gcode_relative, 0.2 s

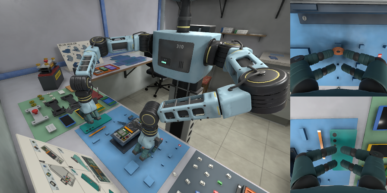R 525 -200 40, 0 0 -100, 0 -100 0, 6, tips 18 -11 109, 19 11 109, -19 11 109, -19 -11 109. L 446 119 4, 0 -5 -100, -100 0 0, 17, tips 19 16 109, 19 -17 109, -19 -14 107, -19 14 108. Base. Camera 725 354 506, -64 -57 -52, -67 74 0

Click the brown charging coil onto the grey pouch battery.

T1 G91 G1 X0.0 Y0.0 Z0.0 A0.0 B0.0 C0.0 S6.5
T2 G91 G1 X-2.4 Y-4.7 Z16.0 A1.3 B0.3 C2.8 S2.1
